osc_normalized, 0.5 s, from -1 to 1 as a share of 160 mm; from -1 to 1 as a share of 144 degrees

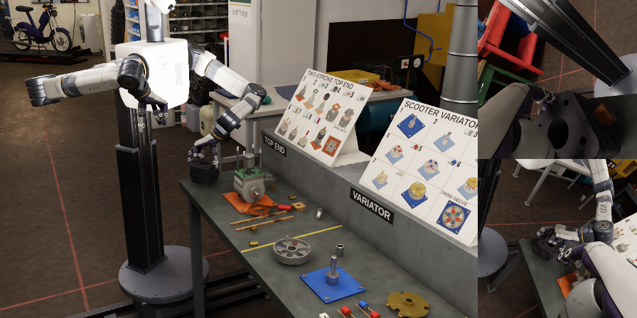R 335 -372 322, 0 1 -100, -10 100 1, 96, tips 15 -12 123, 23 104 125, 7 107 125, -10 40 66, -21 39 60. L 334 -80 81, 0 -20 -98, 100 2 0, 96, tips 15 12 123, 24 -105 124, 6 -106 125, -10 -40 66, -21 -39 60. Base. Camera 1370 -1501 787, -49 79 -36, 85 52 -1

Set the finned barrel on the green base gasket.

[0.000, 0.000, 0.000, 0.000, 0.000, 0.000, -1.00, 0.000, 0.000, 0.000, 0.000, 0.000, 0.000, 0.000, 0.000, 0.000, 0.000, 0.000, 0.000, 0.000, 0.000, 0.000, 0.002, 0.001, 0.000, 0.000, 0.000, 0.000, -0.66, 0.001, -0.112, 0.019, 0.003, 0.080, 0.015, -0.001, 0.078, -0.001, 0.000, 0.000, -0.006, -0.001, 0.000, -0.006, 0.000, 0.000, 0.000]
